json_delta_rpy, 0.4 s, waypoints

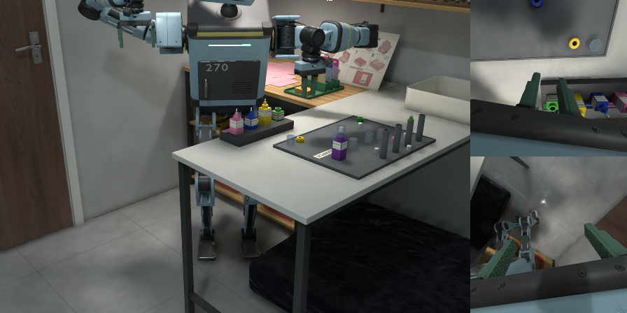R 268 -360 338, 0 0 -100, 0 -100 0, 110. L 417 282 179, 0 -1 -100, 40 -92 1, 28. Base. Camera 2297 -124 736, -92 6 -40, 7 100 0

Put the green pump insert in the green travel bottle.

{"right": {"position": {"x": 0.0, "y": 0.0, "z": 0.2}, "rotation": {"roll": -0.1, "pitch": 0.0, "yaw": 0.0}}, "left": {"position": {"x": 60.5, "y": 149.2, "z": 1.0}, "rotation": {"roll": 0.3, "pitch": -0.2, "yaw": -0.1}}, "base": {"forward": 0.1, "left": 0.1, "turn_left": 0.0}}
